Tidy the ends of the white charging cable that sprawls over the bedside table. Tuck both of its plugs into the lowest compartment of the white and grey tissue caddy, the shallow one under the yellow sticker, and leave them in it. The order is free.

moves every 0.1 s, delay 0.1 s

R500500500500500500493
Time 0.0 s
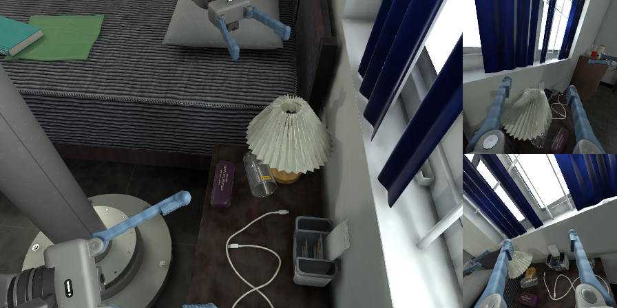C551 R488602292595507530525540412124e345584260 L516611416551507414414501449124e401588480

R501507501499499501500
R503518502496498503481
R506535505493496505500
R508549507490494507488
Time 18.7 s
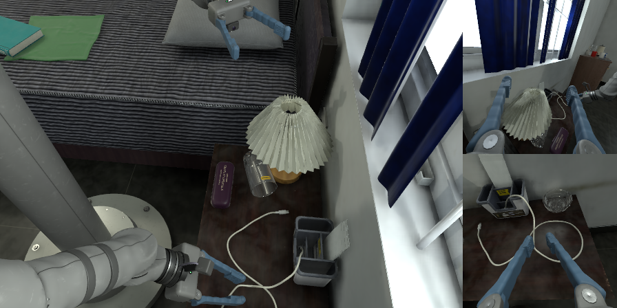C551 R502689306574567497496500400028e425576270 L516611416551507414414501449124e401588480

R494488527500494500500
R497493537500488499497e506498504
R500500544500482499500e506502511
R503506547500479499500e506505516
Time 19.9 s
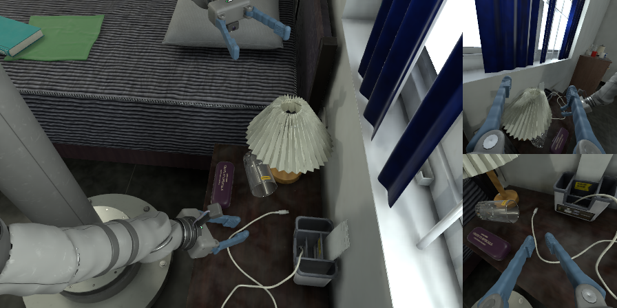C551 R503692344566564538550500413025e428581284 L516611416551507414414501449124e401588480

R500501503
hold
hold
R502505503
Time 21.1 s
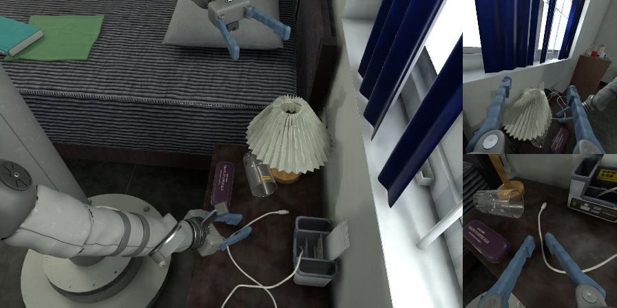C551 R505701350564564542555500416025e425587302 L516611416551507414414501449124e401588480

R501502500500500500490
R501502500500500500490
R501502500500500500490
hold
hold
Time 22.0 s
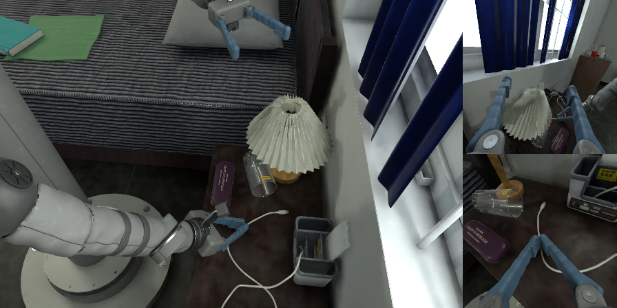C551 R505701349564564541554500416000e425587303 L516611416551507414414501449124e401588480

R500491500503504501500
R502480499505508502500
R506465496507512502500e500490448
R508455497509514503500e506483447
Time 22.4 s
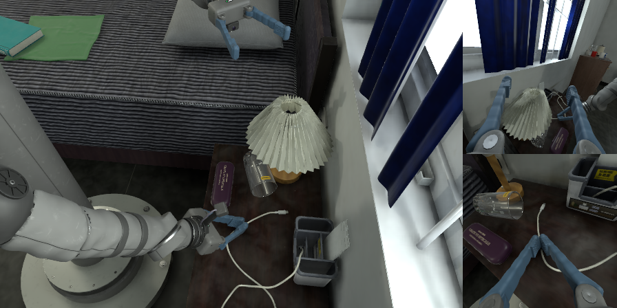C551 R505699349565564540551502414000e424587298 L516611416551507414414501449124e401588480

R508449496511516503500e513475451
R506448495512517504500
R505448494512518504500
R505448494512518505500
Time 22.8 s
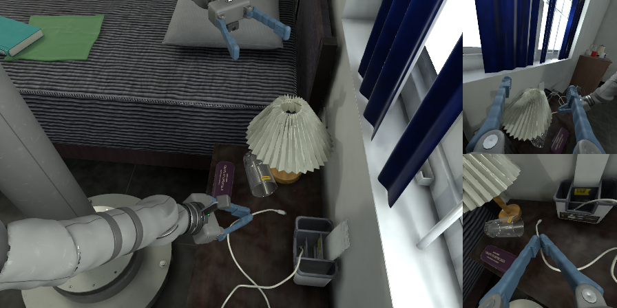C551 R507684348570562535534514407000e428580282 L516611416551507414414501449124e401588480

R506448494512518505500e512474472
R508449493512518505500e511475476
R510456491512519504500e508480482
R513464489511519504500
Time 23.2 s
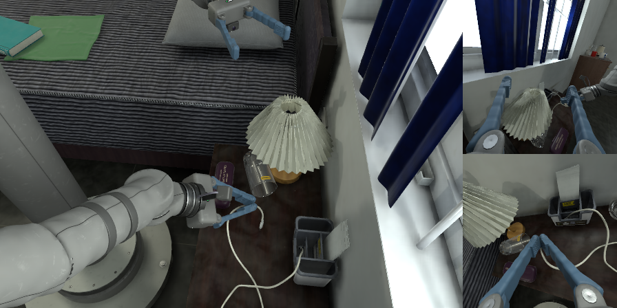C551 R509666346573562529513529405000e431571271 L516611416551507414414501449124e401588480

R514474489511519504500
R515481489511519504500
R514488489512519504500
R514491488512519504500
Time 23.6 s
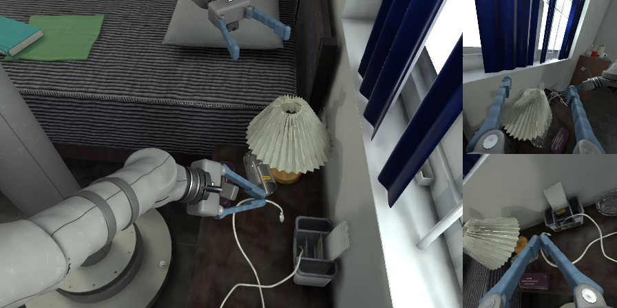C551 R514656342576562520491541409000e433568268 L516611416551507414414501449124e401588480

R516493487512519504500
R517493486511519504500e502500503
R517494486511518504500e503499504
R517494486511518504500e503499504
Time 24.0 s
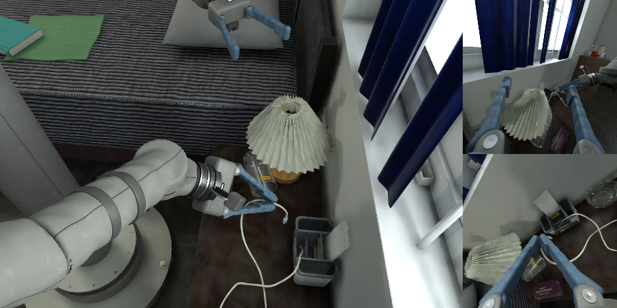C551 R519653338576564512470552420000e432569269 L516611416551507414414501449124e401588480

R516495487511517503500e502501504
R514495488510516503500e496508505
R510497492507511502500e493510504
Re494508502
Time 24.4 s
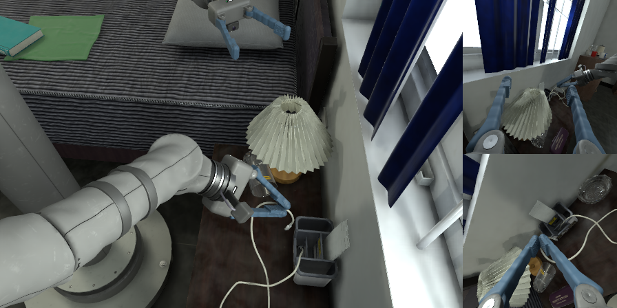C551 R524651334575566506453560435000e433569270 L516611416551507414414501449124e401588480

hold
R500500500500501500500
hold
hold
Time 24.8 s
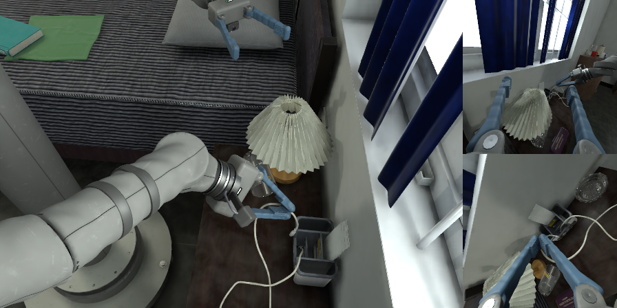C551 R526651333575566504449561440000e431571271 L516611416551507414414501449124e401588480

hold
hold
hold
hold
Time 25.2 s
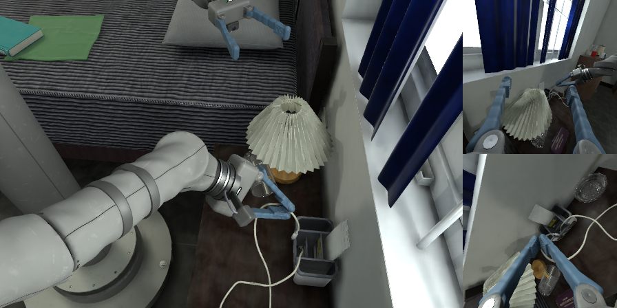C551 R526651333575567503448561440000e431571271 L516611416551507414414501449124e401588480

hold
hold
hold
R504505499e496506504
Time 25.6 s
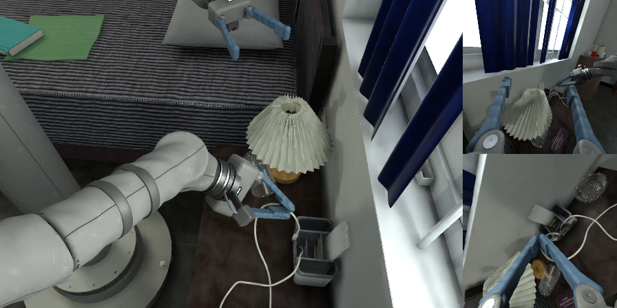C551 R526651333575567503448561440000e431571271 L516611416551507414414501449124e401588480

R509510498e492513509
R513513498e486522515
R514511498e483525517
R510508498e486519513
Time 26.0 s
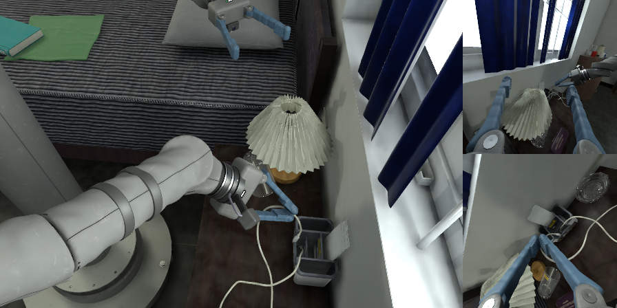C551 R528653332574567503448561440000e429574273 L516611416551507414414501449124e401588480

R505504498500500500500e492511507
hold
hold
hold
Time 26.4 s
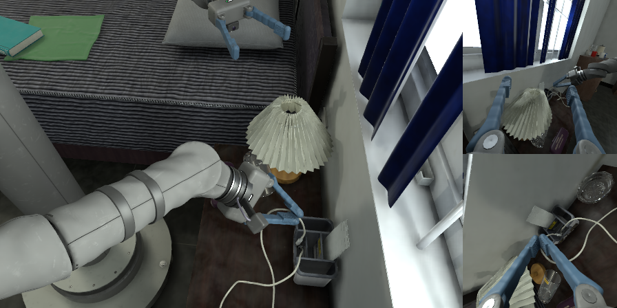C551 R530655332574567504448561440000e426579277 L516611416551507414414501449124e401588480

hold
hold
hold
hold
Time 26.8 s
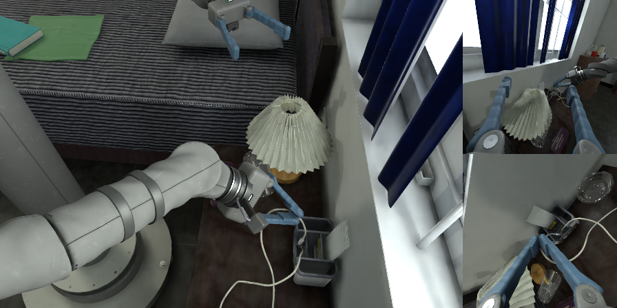C551 R531655332574567504448561440000e426579277 L516611416551507414414501449124e401588480

hold
R501502500
R501504499
R501506499
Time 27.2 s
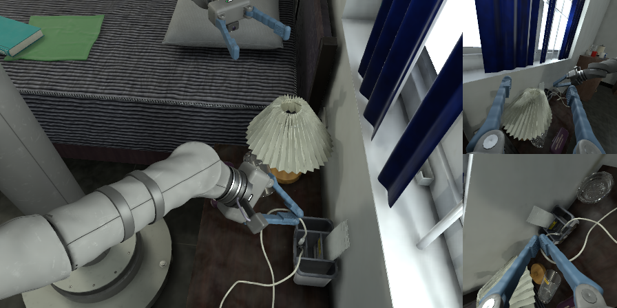C551 R531655332574567503448561440000e426579277 L516611416551507414414501449124e401588480

R501507499
R501508500
R500508501
R500508501
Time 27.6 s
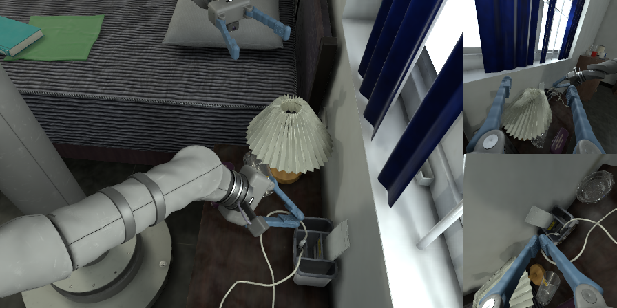C551 R531657332574567503448561440000e426580278 L516611416551507414414501449124e401588480

R499507500
R500505500
hold
hold
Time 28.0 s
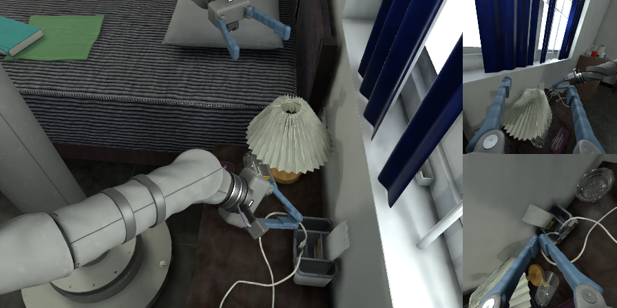C551 R531660332574567504448561440000e425581280 L516611416551507414414501449124e401588480

hold
hold
hold
R497500498
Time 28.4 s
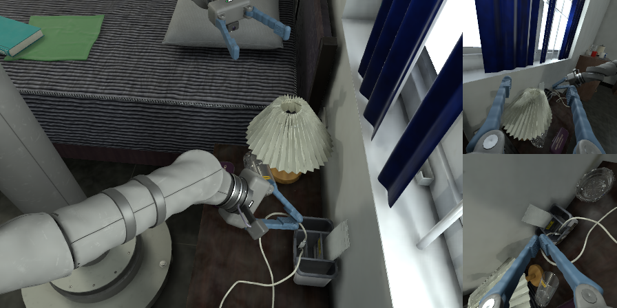C551 R531660332574567504448561440000e425581280 L516611416551507414414501449124e401588480

R494500496
R493501495
R494503496
R496505498
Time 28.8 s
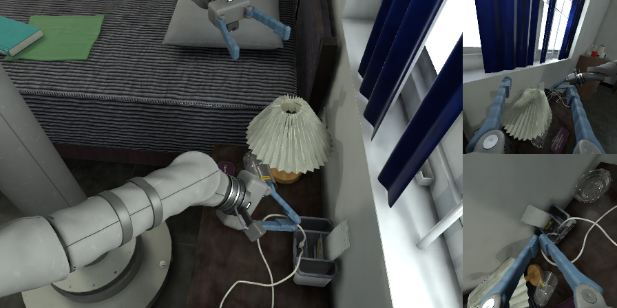C551 R530660331574567503448561440000e424581278 L516611416551507414414501449124e401588480

R498506498
R499506499
R500506500
R499508500
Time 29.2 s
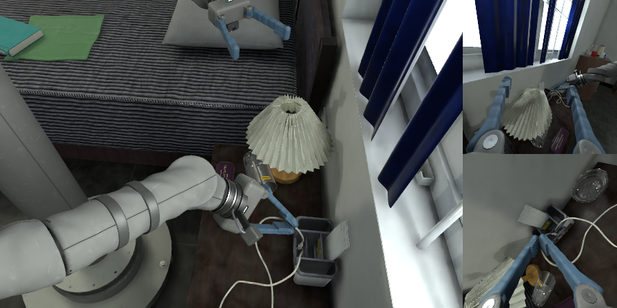C551 R529662330574567503448561440000e423582278 L516611416551507414414501449124e401588480

R499509500
R499511500
R500511500
R500511500
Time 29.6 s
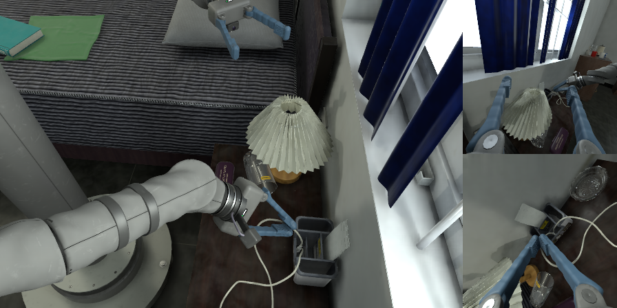C551 R528665330574567504448561440000e422583280 L516611416551507414414501449124e401588480

R499511500
hold
hold
hold
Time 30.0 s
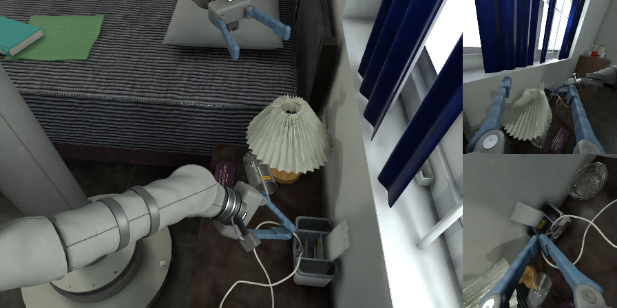C551 R528668330574567504448561440000e422585282 L516611416551507414414501449124e401588480

hold
R498504500499499500500
R497508501498498500500
R495512502494494499500
R494513504490489498500e502500503
